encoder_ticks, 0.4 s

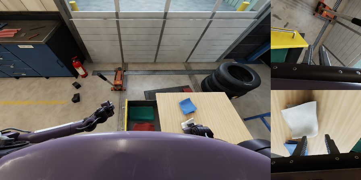R joints -45 -7 29 122 -23 -58 -17, 241 -372 908, 25 -18 -95, -23 94 -24, 45. L joints 13 57 -74 111 22 -45 -4, 424 201 911, 66 -6 -75, 71 37 60, 15. Torso joints 922. Base. Head 0 58. Camera 132 12 1617, 52 -1 -85, 0 -100 1
1531,1964,2379,3439,1783,1392,1857,45,2197,2701,1201,3307,2294,1540,2008,15,922,0,0,2048,2049,2707

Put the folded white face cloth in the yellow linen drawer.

1533,1970,2368,3439,1798,1384,1854,45,2198,2700,1206,3299,2280,1545,2019,15,922,-3,-3,2048,2049,2707
